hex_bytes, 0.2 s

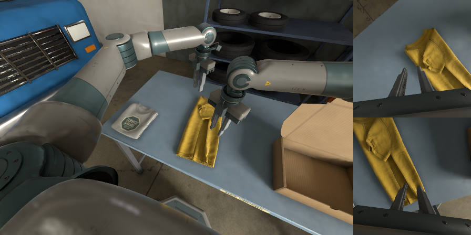R 167 449 307, -2 100 -1, 61 0 -79, 31. L 120 448 593, 1 100 0, 60 -1 -80, 31. Base. Head 25 50. Camera 571, 0 77 64, 100 0 0

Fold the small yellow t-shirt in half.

9157DE8027E97D6918C2A8307CC80E7DF81D92DC2C800800800800800
